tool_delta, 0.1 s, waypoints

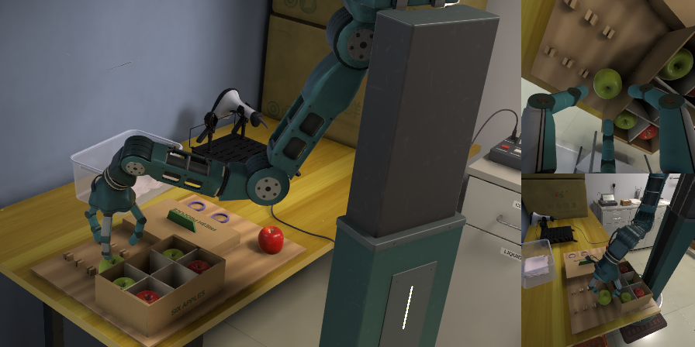R -249 862 1379, 0 100 0, 84 0 -55, 70, tips 0 -43 152, 37 21 152, -38 22 153. Base. Camera 1714, 4 44 90, 100 -9 0

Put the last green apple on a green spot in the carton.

R503493500501500503501t500500500i500500500m500500500 B500500500
